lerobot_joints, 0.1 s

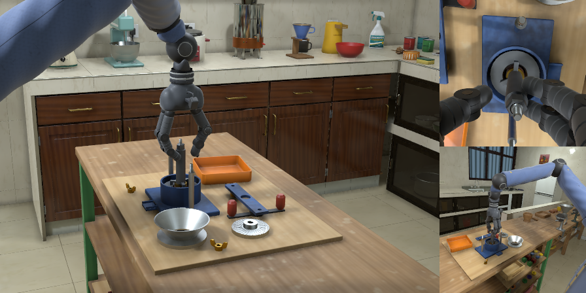R joints 130 21 -119 106 -68 32 -5, 720 -46 160, 0 0 -100, -100 5 0, 33, tips 0 -35 177, 15 20 178, -15 22 179. Torso joints 549. Base. Camera 207 -1338 616, 41 86 -30, 90 -43 2
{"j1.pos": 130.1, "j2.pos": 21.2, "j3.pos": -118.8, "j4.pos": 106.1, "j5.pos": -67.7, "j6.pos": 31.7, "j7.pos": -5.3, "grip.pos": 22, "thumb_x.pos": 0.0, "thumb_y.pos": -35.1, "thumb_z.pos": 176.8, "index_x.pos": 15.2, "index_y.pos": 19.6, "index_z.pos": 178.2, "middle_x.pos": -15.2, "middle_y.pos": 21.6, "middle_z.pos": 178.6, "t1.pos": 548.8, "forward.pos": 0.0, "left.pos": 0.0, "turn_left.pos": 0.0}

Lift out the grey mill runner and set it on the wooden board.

{"j1.pos": 130.1, "j2.pos": 21.2, "j3.pos": -118.8, "j4.pos": 106.1, "j5.pos": -67.7, "j6.pos": 31.7, "j7.pos": -5.3, "grip.pos": 12, "thumb_x.pos": 0.0, "thumb_y.pos": -23.1, "thumb_z.pos": 176.8, "index_x.pos": 15.2, "index_y.pos": 17.8, "index_z.pos": 178.3, "middle_x.pos": -15.2, "middle_y.pos": 16.1, "middle_z.pos": 178.5, "t1.pos": 548.8, "forward.pos": 0.0, "left.pos": 0.0, "turn_left.pos": 0.0}
